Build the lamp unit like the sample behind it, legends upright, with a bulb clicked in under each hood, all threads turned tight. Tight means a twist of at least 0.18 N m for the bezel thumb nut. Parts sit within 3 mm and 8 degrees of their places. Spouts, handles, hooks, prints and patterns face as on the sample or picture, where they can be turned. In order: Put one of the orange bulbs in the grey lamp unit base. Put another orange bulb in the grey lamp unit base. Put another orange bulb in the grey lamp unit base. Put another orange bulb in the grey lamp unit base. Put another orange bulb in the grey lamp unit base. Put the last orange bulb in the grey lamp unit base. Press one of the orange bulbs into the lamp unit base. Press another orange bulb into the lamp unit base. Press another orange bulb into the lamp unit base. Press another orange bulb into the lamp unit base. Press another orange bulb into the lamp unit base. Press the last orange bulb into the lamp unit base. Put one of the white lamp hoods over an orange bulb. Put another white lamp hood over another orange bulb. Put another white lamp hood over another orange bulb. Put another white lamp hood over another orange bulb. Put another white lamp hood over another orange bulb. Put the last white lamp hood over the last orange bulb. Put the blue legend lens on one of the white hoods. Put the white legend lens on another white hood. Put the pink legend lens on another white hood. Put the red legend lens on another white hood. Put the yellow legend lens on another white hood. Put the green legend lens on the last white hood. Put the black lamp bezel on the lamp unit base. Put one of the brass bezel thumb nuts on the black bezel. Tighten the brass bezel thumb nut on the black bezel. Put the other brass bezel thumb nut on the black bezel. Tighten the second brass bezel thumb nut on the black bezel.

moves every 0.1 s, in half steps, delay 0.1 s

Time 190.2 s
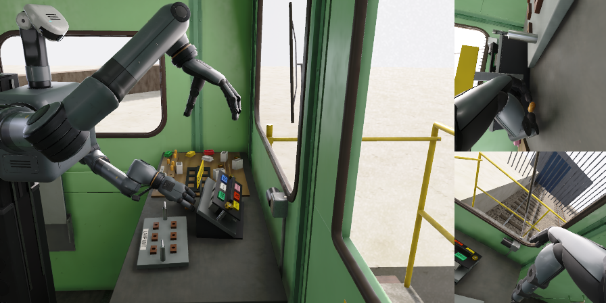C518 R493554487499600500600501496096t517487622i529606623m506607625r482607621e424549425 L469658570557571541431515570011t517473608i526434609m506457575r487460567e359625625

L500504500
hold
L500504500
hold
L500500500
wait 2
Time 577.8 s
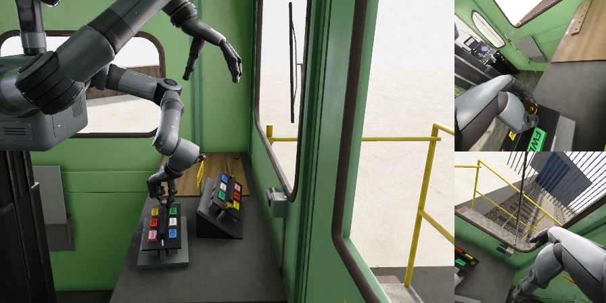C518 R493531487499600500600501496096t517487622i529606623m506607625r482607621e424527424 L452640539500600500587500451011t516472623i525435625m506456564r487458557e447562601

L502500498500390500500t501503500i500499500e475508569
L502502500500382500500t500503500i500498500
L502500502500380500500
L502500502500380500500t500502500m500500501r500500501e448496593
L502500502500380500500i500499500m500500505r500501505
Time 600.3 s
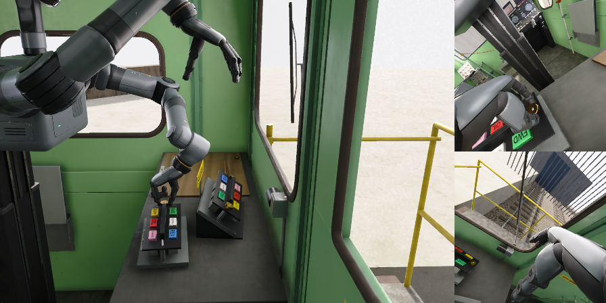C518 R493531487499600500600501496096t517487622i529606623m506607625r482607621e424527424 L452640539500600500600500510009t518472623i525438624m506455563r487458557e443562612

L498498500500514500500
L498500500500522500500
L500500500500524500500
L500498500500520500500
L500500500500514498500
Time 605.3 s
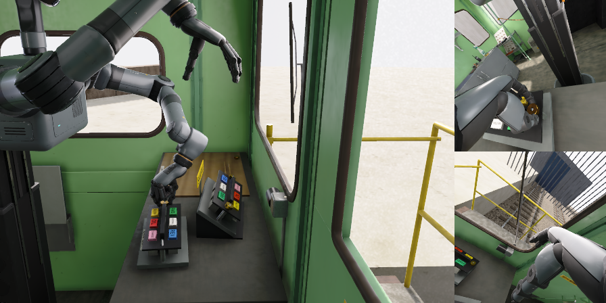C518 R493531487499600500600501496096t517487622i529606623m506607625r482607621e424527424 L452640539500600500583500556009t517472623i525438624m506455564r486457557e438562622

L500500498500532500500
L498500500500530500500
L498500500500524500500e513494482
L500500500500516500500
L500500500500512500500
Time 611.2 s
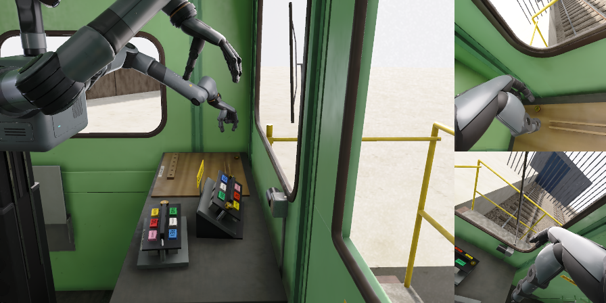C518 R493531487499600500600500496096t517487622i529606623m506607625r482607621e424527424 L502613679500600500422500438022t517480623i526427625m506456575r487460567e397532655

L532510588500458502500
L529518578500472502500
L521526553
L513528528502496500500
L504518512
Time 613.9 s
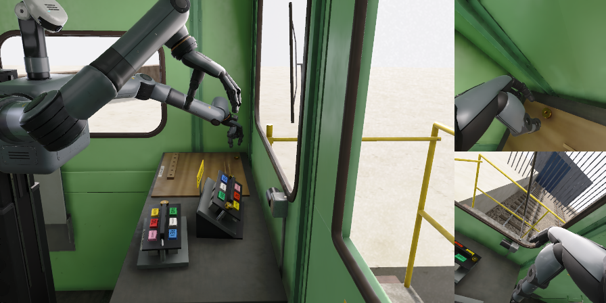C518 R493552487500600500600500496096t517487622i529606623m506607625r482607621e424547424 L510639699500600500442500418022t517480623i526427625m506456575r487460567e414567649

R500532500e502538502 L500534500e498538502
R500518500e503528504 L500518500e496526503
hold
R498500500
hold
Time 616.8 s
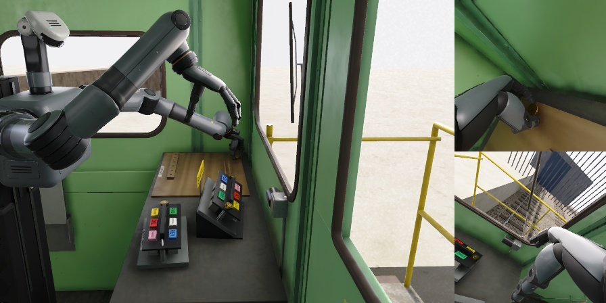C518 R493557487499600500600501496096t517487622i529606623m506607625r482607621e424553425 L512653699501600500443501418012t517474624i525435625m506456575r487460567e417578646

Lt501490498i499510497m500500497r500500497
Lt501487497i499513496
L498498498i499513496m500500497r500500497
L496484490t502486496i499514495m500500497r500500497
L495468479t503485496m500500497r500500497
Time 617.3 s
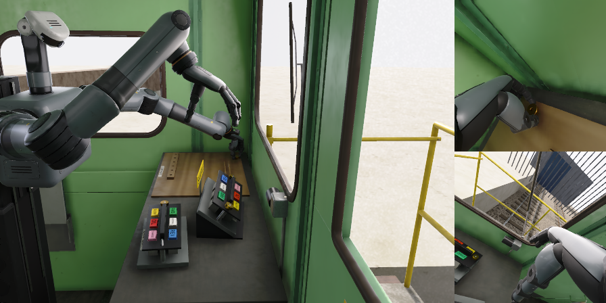C518 R493558487499600500600501496096t517487622i529606623m506607625r482607621e424553425 L512652699501600500443501418009t515472623i525437624m506456571r487460563e416577647

L488458453i499514495m500500497r500500497
L482454426i499515495m500500497r500500497
L477454406m500500497
L473456395t504485496m500500497r500499497
R500500498 L472456387e467456511
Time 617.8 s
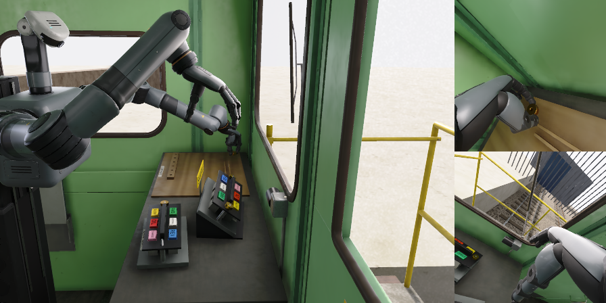C518 R493557487499600500600501496096t517487622i529606623m506607625r482607621e424553425 L508642682501600501443502418009t515472623i525437624m506456567r487460559e407568652

L474456387498498502500m500499498e477460506
L474456387m500499498r500499499e484468503
L474456387
L474456387
L474456387
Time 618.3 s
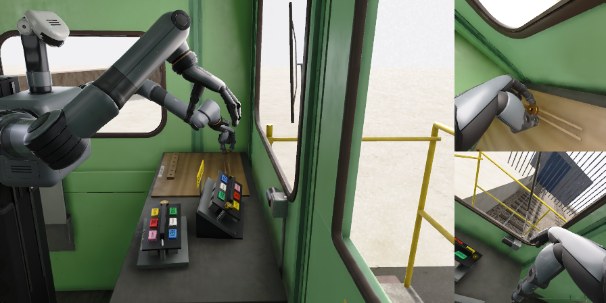C518 R493558487499600500600501496096t517487622i529606623m506607625r482607621e424553424 L501630652501600501444501417009t516472623i525437624m506455564r487458557e401559654

L474456387500498502500
L474458387
L475456384498498500500
L473456385e534498486
L474456387
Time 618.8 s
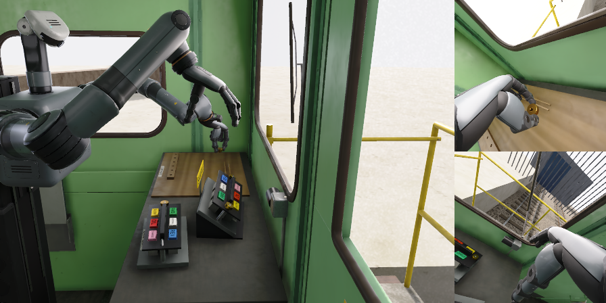C518 R493558487499600500600501496096t517487622i529606623m506607625r482607621e424553424 L493617619502600500445501416009t516472623i525437624m506455564r486458557e405557652

L474456387500498502500
L475456384
L475456384
L475458384e572494454
L473464383e572462442
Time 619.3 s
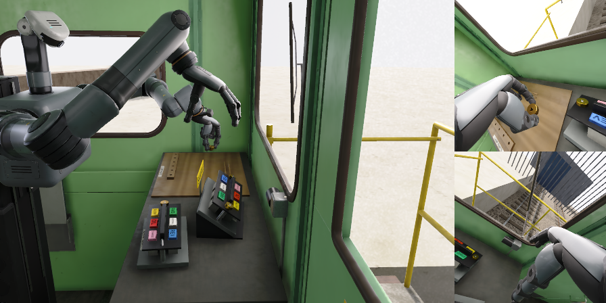C518 R493557487499600500600501496096t517487622i529606623m506607625r482607621e424553424 L486607592501600500446501416009t516472623i525437624m506455564r487458557e418560646

L471472381500498502500e572444430
L471480381e566434420
L473490381e558428410
L473496381e549422399
L471498381e538422386
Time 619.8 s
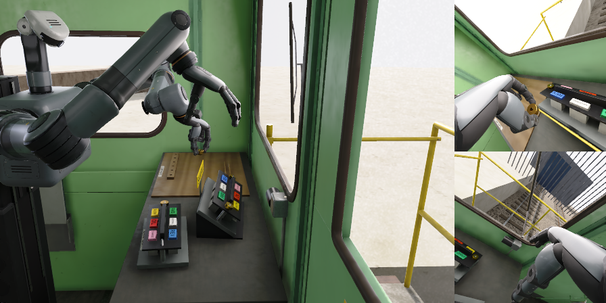C518 R493558487499600500600501496096t517487622i529606623m506607625r482607621e424553424 L478602560500600501447501415009t516472623i525437624m506455564r487458557e436546627

L471500383498498500500e523418377
L471506383e509422369
L473514383500498500500
L473526385t505485496r500499500
L474538387
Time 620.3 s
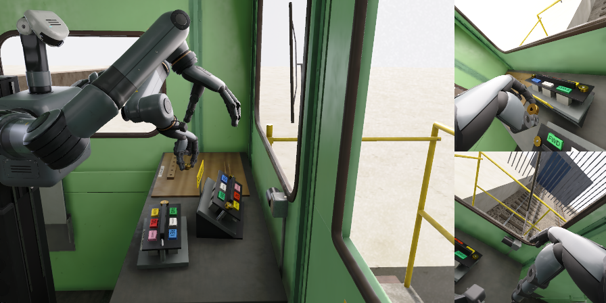C518 R493557487499600500600501496096t517487622i529606623m506607625r482607621e424553424 L471604528500600501448501414009t516472623i525437624m506455564r486458556e442528594

L474544391498500500500
L472548391
L472548391
L473548393498500498500
L476548401e476544403
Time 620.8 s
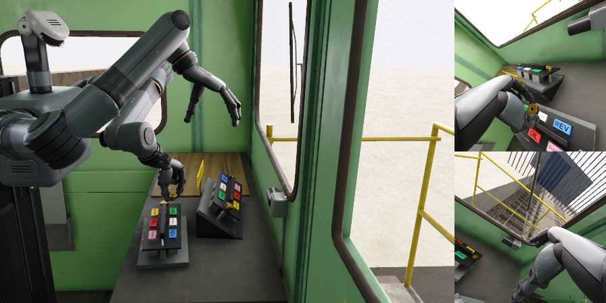C518 R493557487499600500600501496096t517487622i529606623m506607625r482607621e424553424 L463617499500600501449501414010t517472623i525437624m506455564r486457556e445538564

L480546414
L486540439498500500500
L492536463e489540469
L497526484e498530488
L499516496e502516502
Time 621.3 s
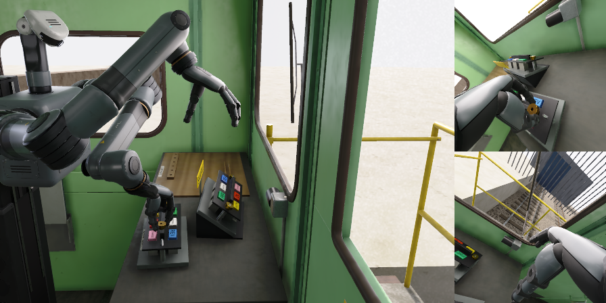C518 R493558486499600500600501496096t517487622i529606623m506607625r482607621e424553424 L459629481500600501450501414010t517472623i525437624m506455564r486457556e439551544

L500510502e505512503
L500508502e505512503
Le505512503
L500500500t502484496
hold
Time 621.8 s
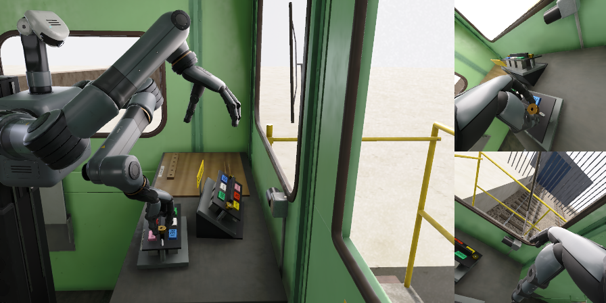C518 R493558487499600500600501496096t517487622i529606623m506607625r482607621e424553424 L459630481500600500450500414010t517472623i525437624m506455564r486457556e440554544

hold
hold
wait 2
L498498500
hold
hold
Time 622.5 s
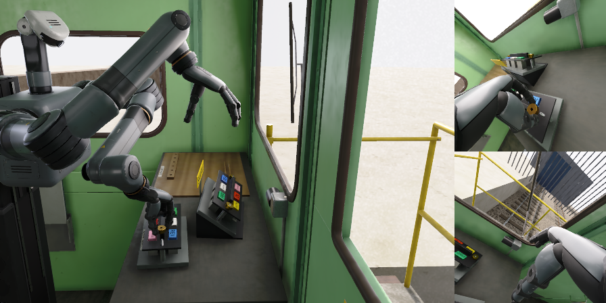C518 R493558487499600500600501496096t517487622i529606623m506607625r482607621e424553424 L459630481500600500449500414009t516472623i525437624m506455564r486457556e440554544

hold
L500502500
L502506500500500502500
L502510500502500502500
L502510500502500502500
L502510500502500502500e502520498
L502508500e502518500
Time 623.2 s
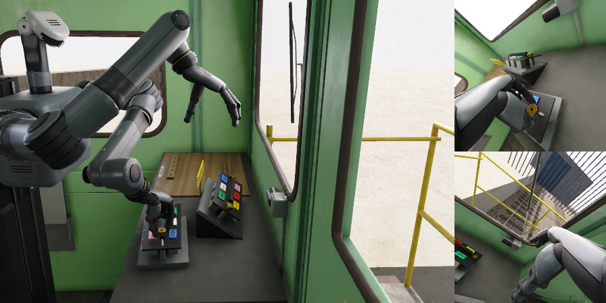C518 R493558487499600500600501496096t517487622i529606623m506607625r482607621e424553424 L460632481499600502449501414009t516472623i525437624m506455564r486457556e439557544

L500510500
L498510500
L498510500
L498510500
L500508500
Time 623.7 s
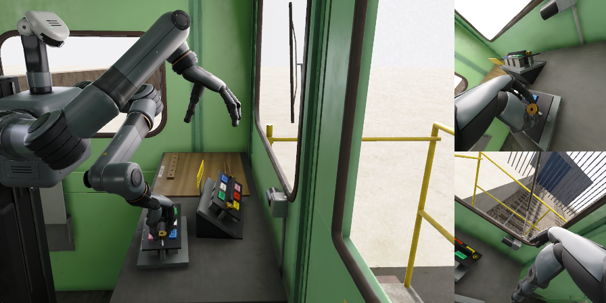C518 R493557487499600500600501496096t517487622i529606623m506607625r482607621e424553424 L460635481498600502449501414009t516472623i525437624m506455564r486457556e439559543

L500508500
L500510500e503516504
L500510500
L500510500
L500510502
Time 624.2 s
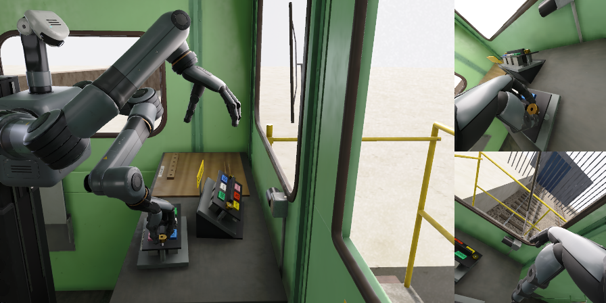C518 R493558487499600500600501496096t517487622i529606623m506607625r482607621e424553424 L460638481498600502450501414009t516472623i525437624m506455564r486457556e439562543

L498506500
hold
L498502502
hold
hold
L498502502500520500500
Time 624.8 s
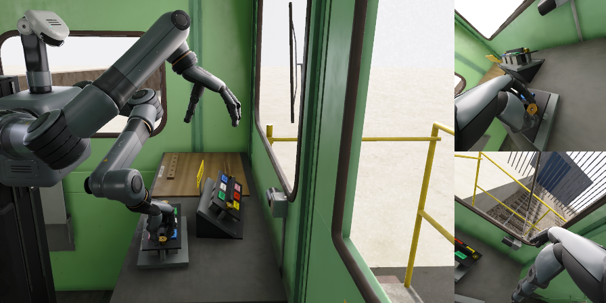C518 R493558487499600500600501496096t517487622i529606623m506607625r482607621e424553424 L460638481498600502449501414009t516472623i525437624m506455564r486457556e439562543

L500502502500544500500
L500502502498568500500
L502502502498586500500e524460549
L503502504498596500500
L503502504498596500500
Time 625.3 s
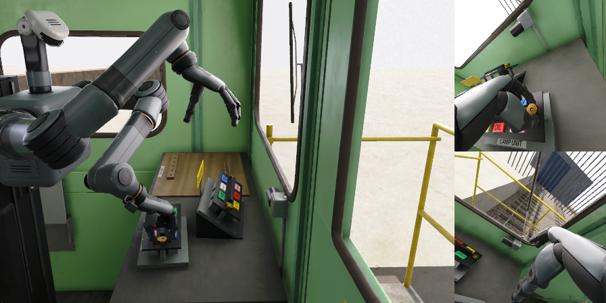C518 R493557487500600500600500496096t517487622i529606623m506607625r482607621e424553424 L460638481500600501412500453009t516472623i525437624m506455564r486457556e443556550

L502502502498598500500e519460568
L504502501498598498500
L504502501498598498500
L502502502500590500500t504484495i499513495e511484569
L502502502500558500500
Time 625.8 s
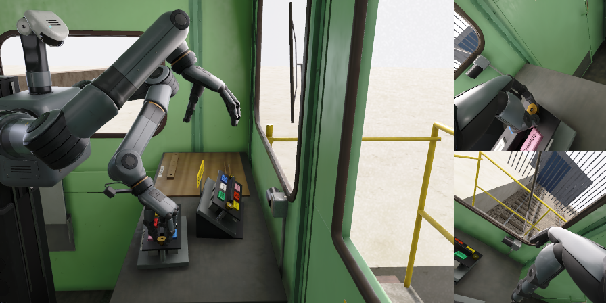C518 R493557487500600500600500496096t517487622i529606623m506607625r482607621e424553424 L460638481502600500411501545010t517472624i525437624m506455564r486457556e449547572

hold
L502502500498504500500
hold
hold
Lt501488497i499511497
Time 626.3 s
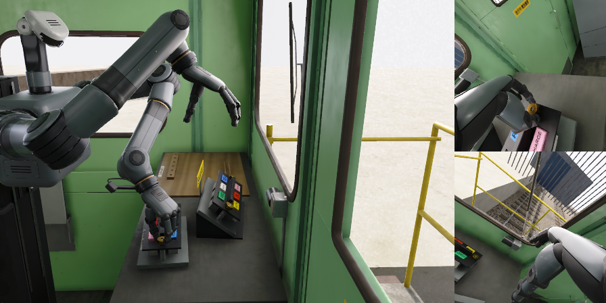C518 R493557487499600500600500496096t517487622i529606623m506607625r482607621e424553424 L460638481502600499416502554010t518472623i525436624m506455564r486457556e449546574

L502502500500492502500t501496499i500504499
L502502500500456502500t500501500i500499500e497506468
L500502502500416500500t500501500i500499500
L498502502502394500500t500501500i500498500e485524419
L496500501502390500500t500501500i500498500
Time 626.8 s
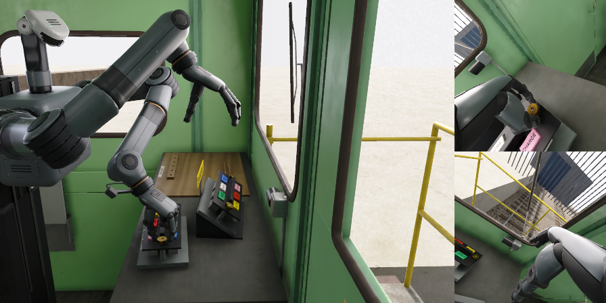C518 R493557487499600500600501496096t517487622i529606623m506607625r482607621e424553424 L460639482500600499401500516013t518475623i525434625m506455564r486457556e449548568

L496498499502392500500e477536421
L496498501502392500500t501501500
L496498499502392500500
L496498499502398500500e470544438
L496500499502436500500t499501500i500499500m500501505r500502504
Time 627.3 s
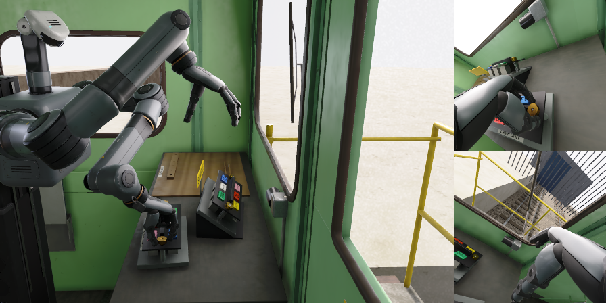C518 R493557487499600500600501496096t517487622i529606623m506607625r482607621e424553424 L460639482499600500433499425015t518476623i525433625m506455564r486457556e443559549

Li500498500m500500506r500501505
Lm500499507r500501505
Lm500500506r500501506
L500498500500500500500t500497500i500502500m500501506r500502506
Lt500495500i500504500m500501504
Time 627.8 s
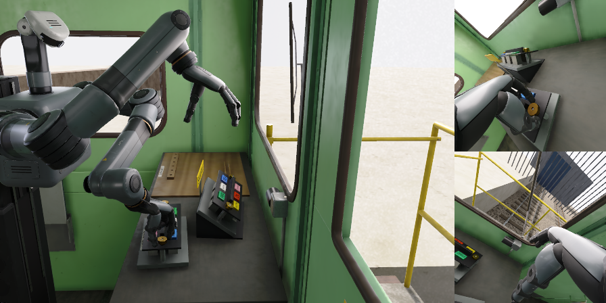C518 R493557487499600500600501496096t517487622i529606623m506607625r482607621e424553424 L459639482499600500449500414017t517477623i526431625m506456572r487459564e440562544

L500500500500504500500
L500500502500522500500t500499500i500501500
L502500502500542500500t501487497i499512497m500500499r500499499
L503500504498566500500t503469488i498529487m500500497r500500497
L503500504498584500500t506456477i497540475e522458547
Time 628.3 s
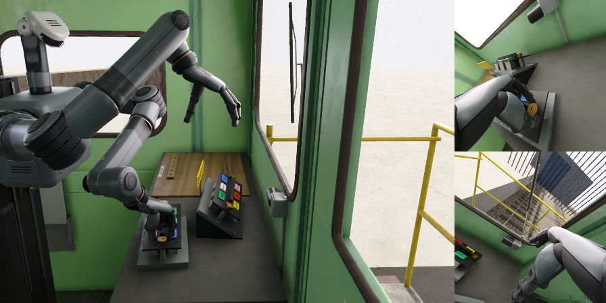C518 R493557487499600500600501496096t517487622i529606623m506607625r482607621e424553424 L459639482500600501431500427009t517472623i525436624m506456575r487460566e442560547

L505500503500594500500t506461480i497536479m500500497r500500497
L505500503500596500500t507463483i497533482m500500497r500500497
L503498506500596500500t510468487i498529486m500500497r500500497e519462570
L505498505498596500500t510473490i498524489m500500497r500500497
L505500503498596502500t509480493i498518493m500500497r500500497
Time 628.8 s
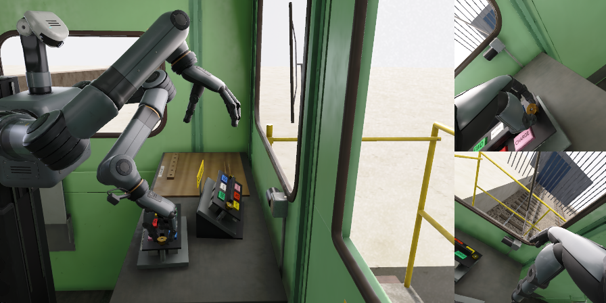C518 R493557486500600500600500496096t517487622i529606623m506607625r482607621e424553424 L460639481501600501400500506006t513470623i525437624m506456570r487460561e447550561

L504500501498588502500t507486496i499513496m500500497e511482569
L504500501500556500500t506490498i499509498m500500497r500499497
L502500502500522500500t504492498i499507498m500500497
Lt502492498
Lt501490498i499509497m500499498r500499499
